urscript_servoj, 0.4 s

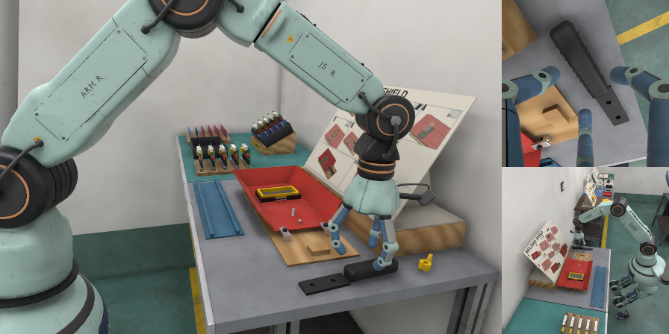R joints 26 29 86 6 55 132, 478 -238 53, 0 0 -100, -95 -32 0, 62, tips 0 -39 147, 33 20 147, -34 19 147. Torso joints 180. Base. Camera 29 -589 390, 48 82 -32, 87 -50 1
servoj([0.4552, 0.5076, 1.5095, 0.1055, 0.9566, 2.3055])
rq_move(144)
set_thumb([0.000, -0.039, 0.147])
set_index([0.033, 0.020, 0.147])
set_middle([-0.034, 0.019, 0.147])
set_torso([0.180])
set_base([0.000, 0.000, 0.0000])

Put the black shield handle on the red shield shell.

servoj([0.4512, 0.5179, 1.5226, 0.1052, 0.9316, 2.3050])
